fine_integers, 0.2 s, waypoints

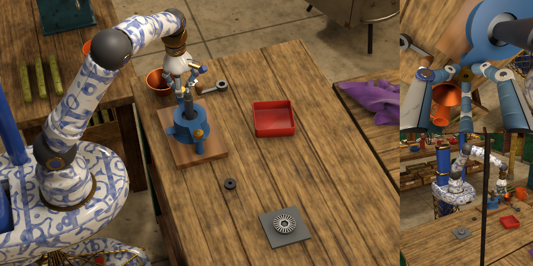R 449 218 915, 1 -5 -100, -98 -19 0, 23, tips 0 -19 145, 16 9 146, -18 10 146. Base. Camera 179 -1192 2295, 15 66 -74, 96 -27 -5
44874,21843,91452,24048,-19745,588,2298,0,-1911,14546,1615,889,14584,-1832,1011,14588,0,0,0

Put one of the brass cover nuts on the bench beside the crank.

44875,21843,92408,24991,-18408,547,739,0,-1078,14156,436,334,13985,-562,343,13978,-1,-4,-2
